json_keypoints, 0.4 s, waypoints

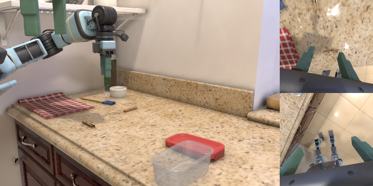R 424 -106 349, 0 0 -100, 0 -100 0, 110. L 423 444 185, -1 -1 -100, 41 -91 0, 53. Camera 591 -547 347, -4 97 -23, 100 4 0
{"right": {"points": [424.3, -106.3, 469.1, 424.4, -41.1, 349.2, 424.5, -171.1, 349.0]}, "left": {"points": [424.5, 445.0, 305.0, 438.4, 410.5, 185.2, 408.3, 477.2, 184.8]}}

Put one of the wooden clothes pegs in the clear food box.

{"right": {"points": [424.4, -106.1, 469.1, 424.4, -41.0, 349.1, 424.5, -171.0, 349.0]}, "left": {"points": [497.8, 552.5, 203.8, 521.6, 531.6, 84.1, 474.9, 571.2, 83.5]}}
